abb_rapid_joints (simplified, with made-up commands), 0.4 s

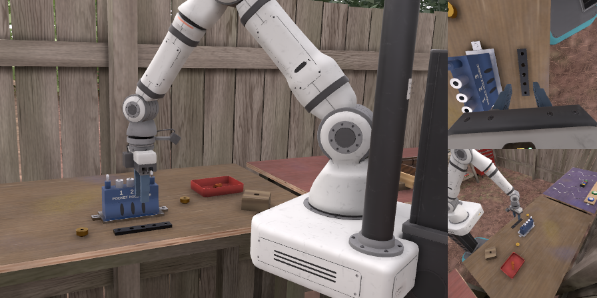R joints -19 36 111 0 34 -47, 534 160 95, 0 0 -100, -91 41 0, 44. Torso joints 554. Base. Camera -349 886 469, 63 -75 -21, -76 -65 3
MoveAbsJ [-18.7,35.8,110.7,-0.2,33.6,-46.9], v10, fine, tool0;
g_MoveTo 43.7;
Set_torso [554.3];
Set_base [0.0,0.0,0.0];

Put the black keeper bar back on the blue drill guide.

MoveAbsJ [-18.9,39.7,111.5,0.0,29.0,-46.8], v100, fine, tool0;
